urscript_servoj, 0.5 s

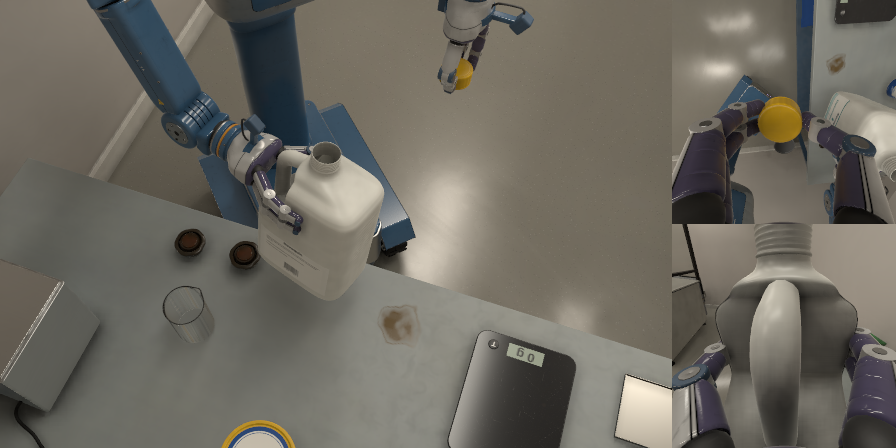R joints 149 16 125 -46 59 84, 635 -144 1169, 83 54 -11, 55 -81 19, 110, tips 0 -62 146, 12 66 148, -12 65 147. L joints 154 -12 67 15 -83 133, 594 105 1266, 4 -7 -100, 62 -78 8, 37, tips 0 25 144, 12 -28 147, -12 -30 146. Torso joints 767. Camera 1166 -308 2036, -47 17 -87, 41 91 -5
servoj([2.6005, 0.2758, 2.1877, -0.8001, 1.0286, 1.4726]) # right
rq_move(32) # right
set_thumb([0.000, -0.062, 0.146]) # right
set_index([0.012, 0.066, 0.148]) # right
set_middle([-0.012, 0.065, 0.147]) # right
servoj([2.6900, -0.2162, 1.1636, 0.2624, -1.4500, 2.3182]) # left
rq_move(180) # left
set_thumb([0.000, 0.025, 0.144]) # left
set_index([0.012, -0.028, 0.147]) # left
set_middle([-0.012, -0.030, 0.146]) # left
set_torso([0.767])

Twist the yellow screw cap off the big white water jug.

servoj([2.7215, 0.2817, 2.3573, -0.3317, 1.0751, 1.1274]) # right
rq_move(63) # right
set_thumb([0.000, -0.023, 0.145]) # right
set_index([0.012, 0.036, 0.151]) # right
set_middle([-0.012, 0.031, 0.149]) # right
servoj([2.7042, -0.2149, 1.1838, 0.2637, -1.4413, 2.3136]) # left
rq_move(210) # left
set_thumb([0.000, -0.009, 0.129]) # left
set_index([0.012, 0.000, 0.136]) # left
set_middle([-0.012, -0.003, 0.138]) # left
